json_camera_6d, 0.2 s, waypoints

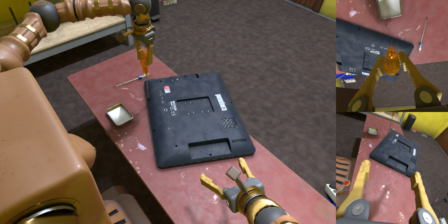R 148 160 701, -28 -30 91, 92 -34 17, 100. L -87 -204 998, 1 68 74, -67 -54 51, 31. Camera 846, -1 -68 -74
{"right": {"position": [0.148, 0.160, 0.701], "rotation": [-0.263, -0.891, -0.371, 0.923, -0.344, 0.172], "gripper": 0.100}, "left": {"position": [-0.087, -0.204, 0.998], "rotation": [-0.741, 0.500, -0.448, -0.672, -0.539, 0.508], "gripper": 0.031}}

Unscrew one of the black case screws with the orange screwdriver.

{"right": {"position": [0.148, 0.160, 0.701], "rotation": [-0.264, -0.890, -0.371, 0.923, -0.345, 0.172], "gripper": 0.100}, "left": {"position": [-0.088, -0.204, 0.999], "rotation": [-0.955, 0.230, -0.187, -0.295, -0.700, 0.651], "gripper": 0.022}}
